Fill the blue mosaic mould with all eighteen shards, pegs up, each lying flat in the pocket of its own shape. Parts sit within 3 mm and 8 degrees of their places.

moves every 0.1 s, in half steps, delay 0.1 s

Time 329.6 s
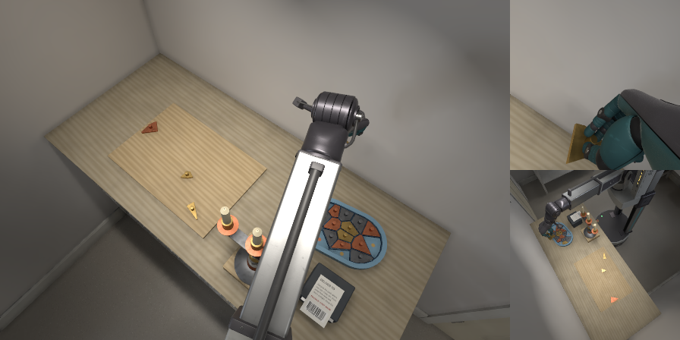C561 R556659364500600500567500574005t515535622i524554620m506557623r492530572l483531565e532615319

B514450500
R498498499 B513456500
B511464500
B509471500
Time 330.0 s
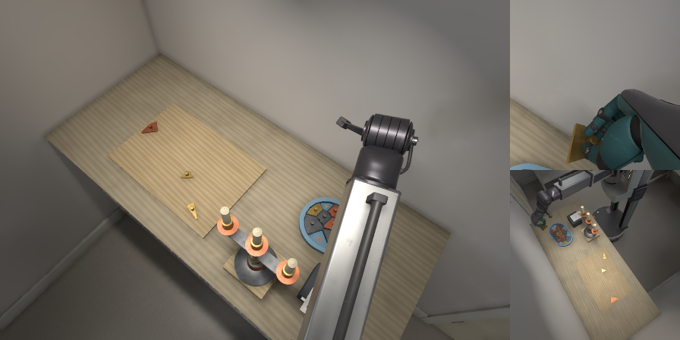C561 R576659352500600500567500574005t515535622i524554620m506557623r492530572l483531565e552615307

B506479500
B503488500
hold
hold
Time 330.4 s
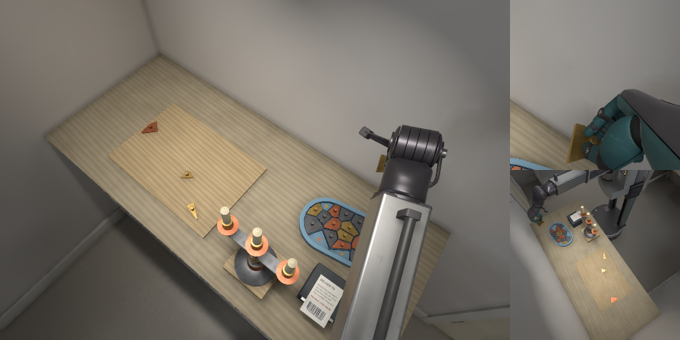C561 R585659347500600500567500574005t515535622i524554620m506557623r492530572l483531565e561615301

hold
hold
hold
R508508496500506500500
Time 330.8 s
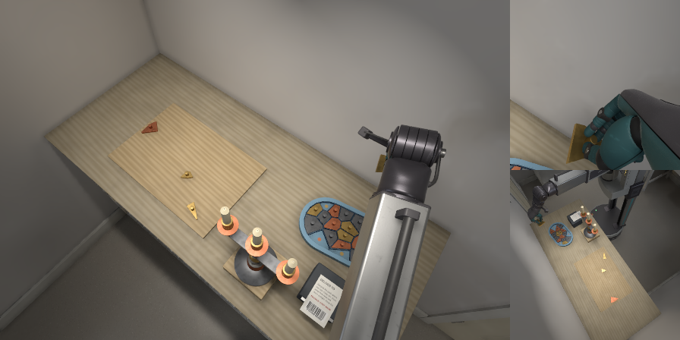C561 R585659347500600500567500574005t515535622i524554620m506557623r492530572l483531565e561615301

R512518496502512501500
R522534493500520500500
R529548489500530500500
R531558485500534500500
